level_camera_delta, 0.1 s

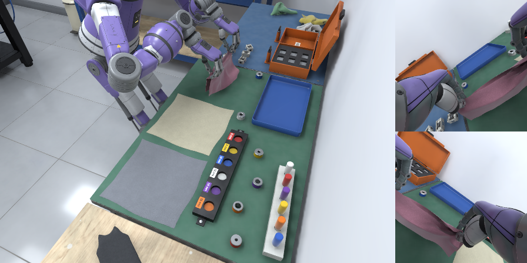R 58 617 892, 10 99 -4, 91 -11 -39, 2, tips 15 41 123, 21 57 125, 4 57 124, -12 54 122. L 135 618 1073, 9 99 -4, -91 10 39, 0, tips 15 -46 122, 21 -58 126, 4 -56 125, -13 -52 122. Base. Camera 731, 0 73 68, 100 0 0

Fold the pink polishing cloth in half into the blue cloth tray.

R489507505501500502498t500505499i500496499m500499499r500501500 L489508504501500502500t501496499i499508497m500502499r500500500 B500500500
